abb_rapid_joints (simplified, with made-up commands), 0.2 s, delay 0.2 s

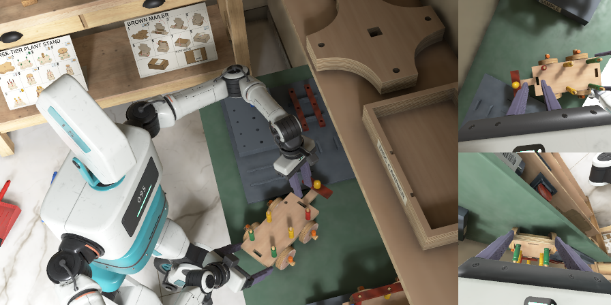R joints 87 41 -110 123 -132 32 -142, 420 22 61, 31 65 -70, -91 42 0, 110. L joints 82 49 -69 98 -97 95 22, 521 240 152, 17 -8 -98, -43 -90 0, 35. Torso joints 288. Base. Camera 735 -601 1587, -27 52 -81, 95 30 -12
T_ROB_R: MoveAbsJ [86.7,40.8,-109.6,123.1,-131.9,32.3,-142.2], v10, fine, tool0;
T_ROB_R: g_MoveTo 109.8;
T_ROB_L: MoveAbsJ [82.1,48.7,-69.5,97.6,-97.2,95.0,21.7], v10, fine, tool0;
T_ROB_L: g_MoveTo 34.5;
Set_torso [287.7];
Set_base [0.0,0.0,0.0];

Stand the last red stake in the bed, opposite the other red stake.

T_ROB_R: MoveAbsJ [86.7,40.8,-109.5,123.1,-132.0,32.3,-142.1], v10, fine, tool0;
T_ROB_R: g_MoveTo 99.7;
T_ROB_L: MoveAbsJ [79.3,65.2,-66.2,105.9,-92.8,94.6,14.2], v400, fine, tool0;
Set_base [-0.1,0.0,0.0];
